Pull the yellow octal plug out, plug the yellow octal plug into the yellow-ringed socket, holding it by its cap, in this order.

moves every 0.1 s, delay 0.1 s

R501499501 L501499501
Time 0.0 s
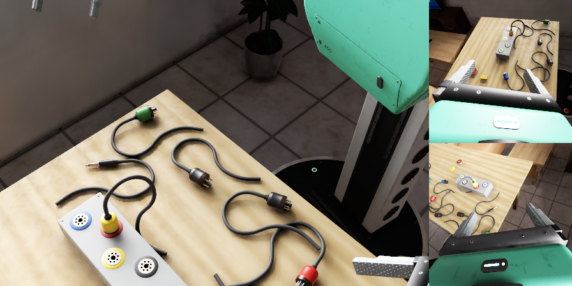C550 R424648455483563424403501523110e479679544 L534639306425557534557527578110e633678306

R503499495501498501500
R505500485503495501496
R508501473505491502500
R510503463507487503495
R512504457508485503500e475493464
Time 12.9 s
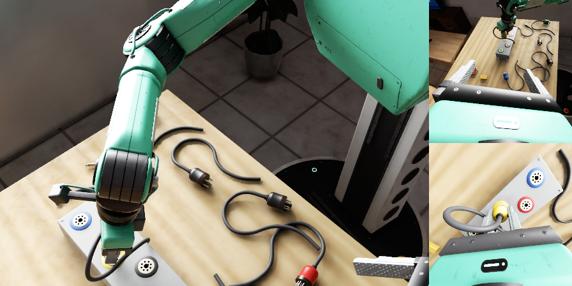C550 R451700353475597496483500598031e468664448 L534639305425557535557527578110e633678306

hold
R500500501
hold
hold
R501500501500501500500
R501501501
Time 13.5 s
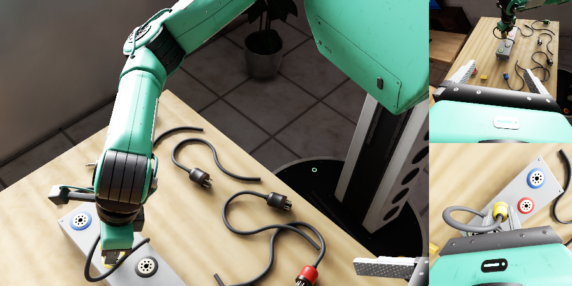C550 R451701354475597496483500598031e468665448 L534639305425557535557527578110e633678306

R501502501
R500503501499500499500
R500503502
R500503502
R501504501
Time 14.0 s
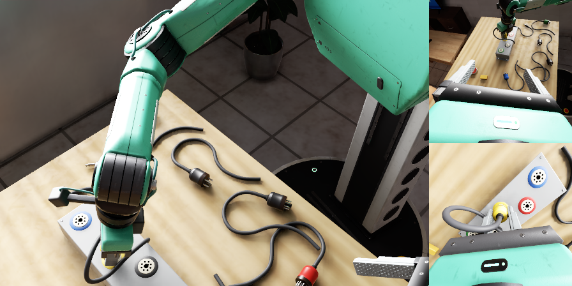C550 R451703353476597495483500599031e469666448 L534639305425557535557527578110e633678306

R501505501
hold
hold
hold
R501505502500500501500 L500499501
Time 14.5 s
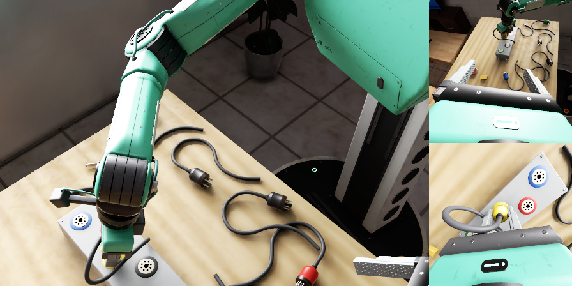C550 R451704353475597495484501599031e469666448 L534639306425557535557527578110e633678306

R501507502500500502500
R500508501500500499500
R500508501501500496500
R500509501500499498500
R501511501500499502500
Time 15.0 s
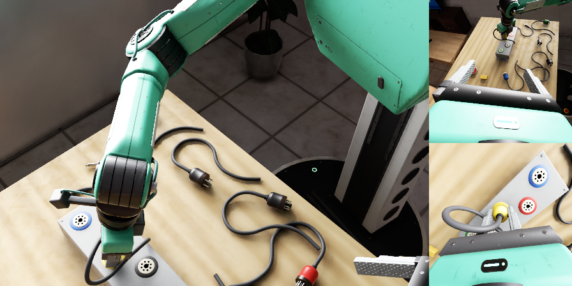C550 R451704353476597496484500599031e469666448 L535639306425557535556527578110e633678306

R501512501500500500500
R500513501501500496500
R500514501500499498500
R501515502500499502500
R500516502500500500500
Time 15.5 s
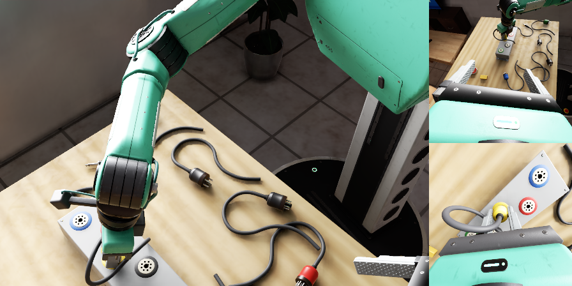C550 R451705353473596495484500599031e469666448 L535639306425557534556527578110e633678306

R500517501501500496500
R500517501500500498500
R501515501500500502500
R500516502500500500500
R500517501500500497500
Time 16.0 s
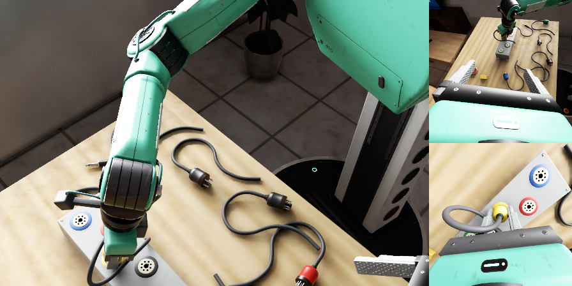C550 R451706353473596495484500599031e469667448 L535639306425557534556527578110e633678306

hold
hold
hold
R500509502
R500502502
R501497502
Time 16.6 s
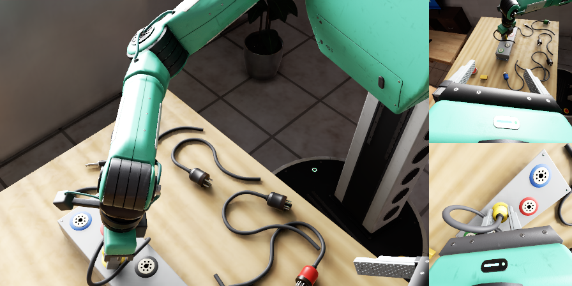C550 R451706353474596495483500599031e469667448 L534640305425557535556527578110e633678306

R501494502
R501493501500500499500
hold
hold
hold
R501496501
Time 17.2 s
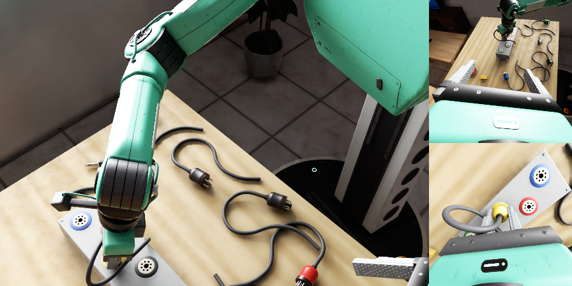C550 R451706353476597496483500599031e469666448 L534639305425557535557526578110e633678306

R500498501500500500524
R500499502
hold
hold
R501500501500500500506
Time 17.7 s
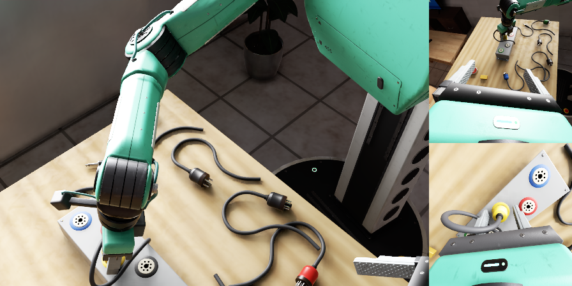C550 R451705353476597496483500599055e469666448 L534639306425557535557527578110e633678306

R503490502
R506478502
R508465503e492479498
R510457503e490472497
R510455503e489467496
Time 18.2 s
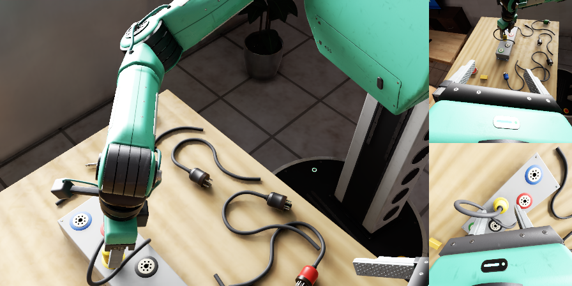C550 R454692354475597496483500599061e466659448 L534639305425557535556527578110e633678306

R510460503e491470497
R507468503e492472498
R505478502e494476499
R502489502e497486499
hold
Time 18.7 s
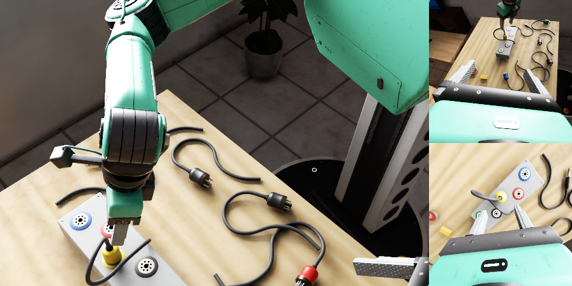C550 R457678354475597496483500599061e462647447 L534639305425557535557527578110e633678306

hold
hold
hold
hold
hold
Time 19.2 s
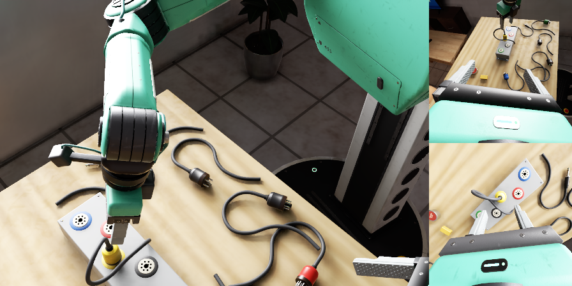C550 R457678354476597496483500599061e462646447 L534639305425557535556527578110e633678306

hold
hold
hold
hold
hold
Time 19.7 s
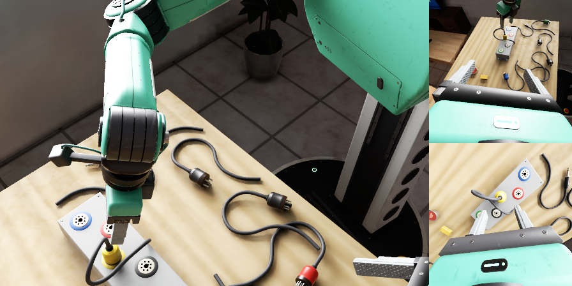C550 R457678354476597496483500599061e462646447 L534639305425557535557527578110e633678306

done
